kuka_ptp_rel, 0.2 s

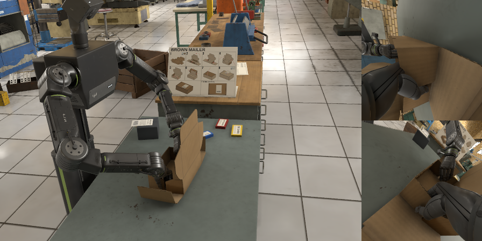R joints 43 40 -75 86 92 -53 -70, 419 -110 25, -1 1 -100, -16 99 1, 0, tips 13 34 103, 17 44 105, 2 42 105, -11 38 102, -23 40 92. L joints 21 47 -64 103 35 -22 -54, 445 123 24, 68 2 -74, 8 99 10, 0, tips 14 -33 104, 18 -43 106, 2 -41 105, -11 -39 102, -23 -40 92. Torso joints 830. Base. Camera 1020 -1177 900, -38 82 -43, 92 39 -6

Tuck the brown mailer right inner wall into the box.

R: PTP_REL {A1 0.16, A2 0.10, A3 0.07, A4 0.19, A5 0.03, A6 -0.17, A7 0.16}
R: SET_thumb({thumb_x -1.1, thumb_y -23.3, thumb_z 11.2})
R: SET_index({index_x 1.3, index_y 15.7, index_z 7.5})
R: SET_middle({middle_x -1.7, middle_y 9.8, middle_z 5.9})
L: PTP_REL {A1 -1.46, A2 -0.27, A3 1.42, A4 0.52, A5 -1.68, A6 -0.54, A7 0.99}
